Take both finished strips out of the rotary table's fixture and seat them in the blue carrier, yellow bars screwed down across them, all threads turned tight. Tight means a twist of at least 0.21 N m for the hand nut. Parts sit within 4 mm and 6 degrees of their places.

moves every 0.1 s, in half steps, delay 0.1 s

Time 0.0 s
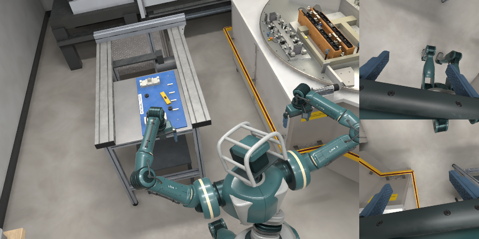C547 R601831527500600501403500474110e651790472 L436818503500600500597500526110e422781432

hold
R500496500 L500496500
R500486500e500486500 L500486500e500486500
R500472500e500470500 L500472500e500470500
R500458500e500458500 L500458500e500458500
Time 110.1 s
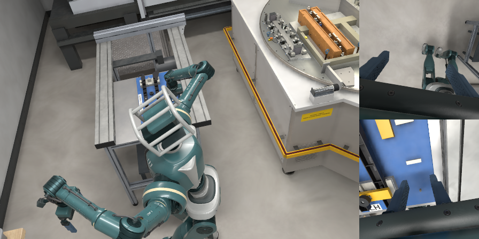C547 R442870626500600499598500520041e494778586 L361785397500600500508500600110e423747360

hold
hold
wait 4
B502498500
B507493498
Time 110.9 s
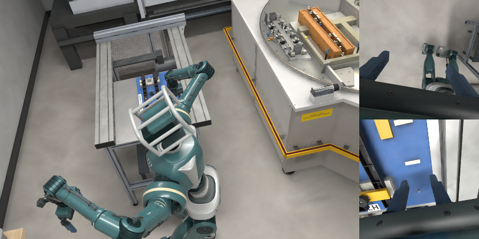C547 R443870627500600499598500521041e494778587 L360785397500600500508500600110e423747360

B515486496
R498502501 B523478494
B529472493
B533468492
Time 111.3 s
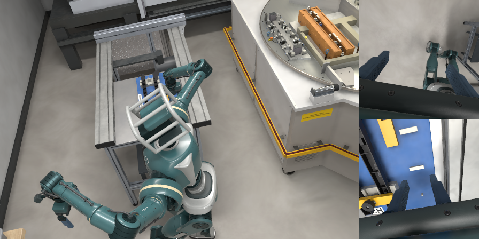C547 R439869632500600499598500520041e490778592 L355785403500600500509500600110e417747366

B536466491
B536466490
B534468491
B530472493
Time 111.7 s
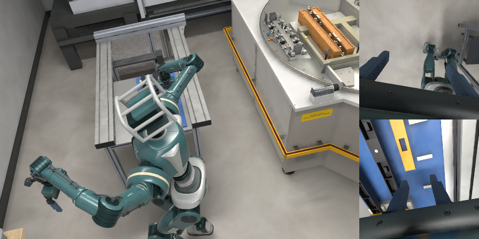C547 R430870648500600499599500517041e480778606 L339785421500600500511500599110e401747382

B524477494
B517484495
B509491497
hold
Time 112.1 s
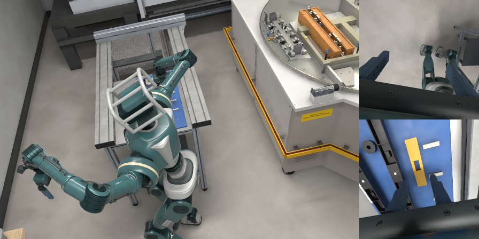C547 R423870660500600499599500515041e473778617 L328785435501600500513500599110e390747394

hold
hold
hold
hold
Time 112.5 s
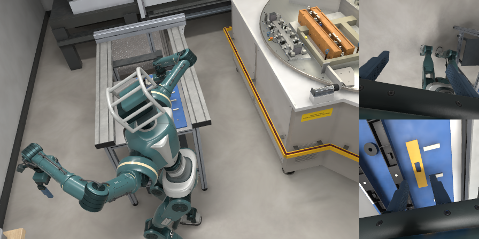C547 R423869660500600499599500515041e472778617 L328785435500600500513500599110e389747395

hold
hold
R500520497
R499542496
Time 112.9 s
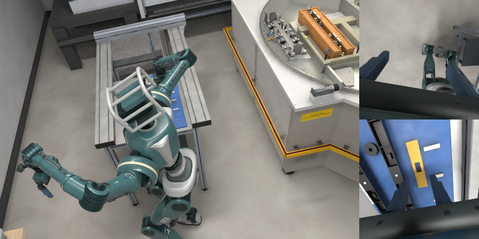C547 R423870660500600499599500515041e472778617 L328785436500600500513500599110e389747395

R499564493
R499574493503498500500
R499564493
R500546497e487520515
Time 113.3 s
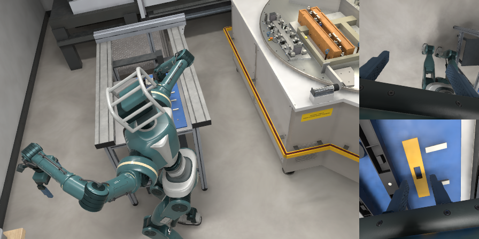C547 R423884659500600500599500516041e469781621 L328785436500600500513500599110e389747395

R500530500e495518509
R500520500e495510506
hold
hold
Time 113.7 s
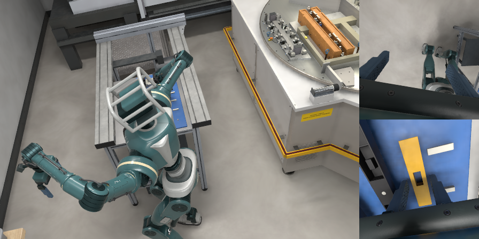C547 R423889658500600500599500516041e467784624 L328785436500600500513500599110e389747395

hold
R500500500500500500477
hold
hold
hold
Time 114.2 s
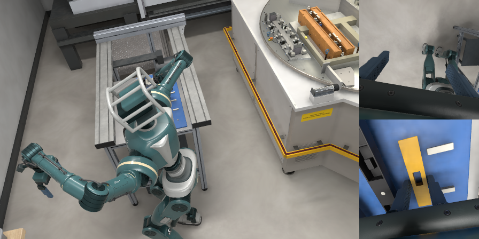C547 R423889658500600500599500516028e467784624 L328785436500600500513500599110e389747395

hold
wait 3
R500490500
R498476501
R498456501500498500500
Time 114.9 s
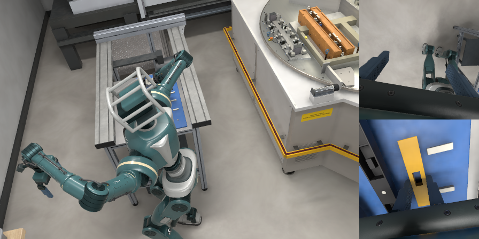C547 R423888658500600500599500516027e467784624 L328785436500600500513500599110e389747395

R495444506500492500500
R484444525500474500500
R470454549497454500500e490518513
R455468573497430500500
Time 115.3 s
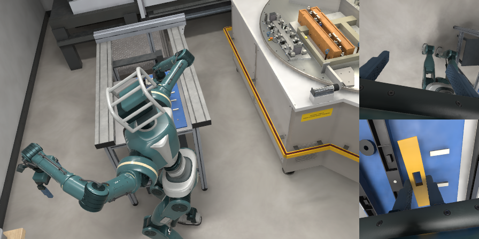C547 R421877662500600500596500529027e469780621 L328785435500600500513500599110e389747395

R444478591498414501500
R441482597500406503500
R439482598501404502500
R440482599501402502500
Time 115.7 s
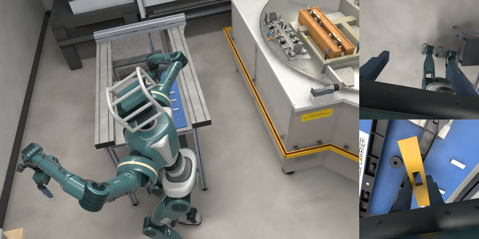C547 R409872681500600499561501579027e459789629 L328785436500600500513500599110e389746395

R439482598501404502500
R446486587501414502500
R455492573503430500500
R473500546503454500500
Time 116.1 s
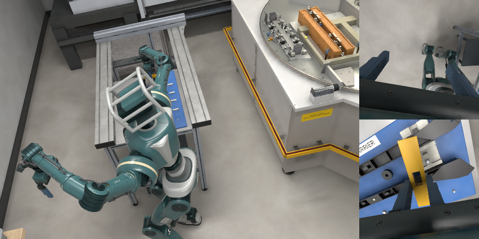C547 R397869700500600499501501600027e438798637 L328785436500600500513500599110e389746395

R487504523502476499500
hold
R500502503
hold
